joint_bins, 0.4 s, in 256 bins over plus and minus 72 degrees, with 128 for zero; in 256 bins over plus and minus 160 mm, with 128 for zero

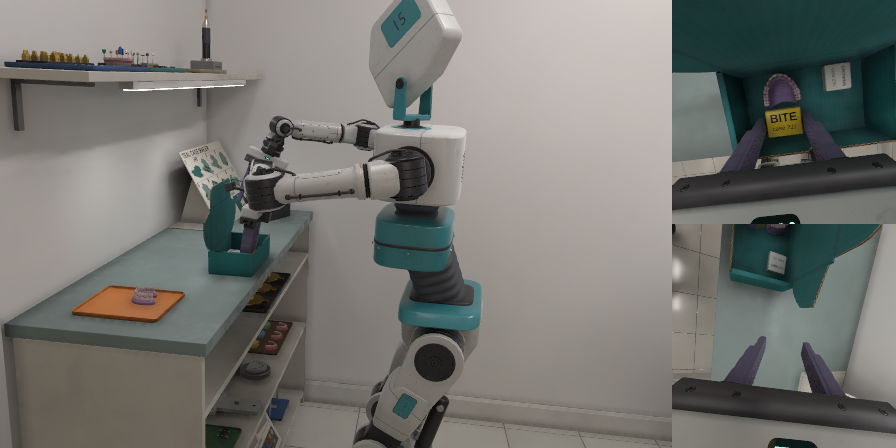R joints 93 49 -86 90 -93 75 -57, 591 -238 137, 32 18 -93, 93 11 34, 60. L joints 80 12 -87 85 -108 89 79, 503 13 27, 15 2 -99, 11 -99 0, 63. Torso joints 361. Base. Camera -103 1579 547, 21 -95 -24, -97 -23 4

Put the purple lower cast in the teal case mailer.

128 128 128 128 128 128 128 120 135 128 133 129 134 135 128 125 128 128 128 128
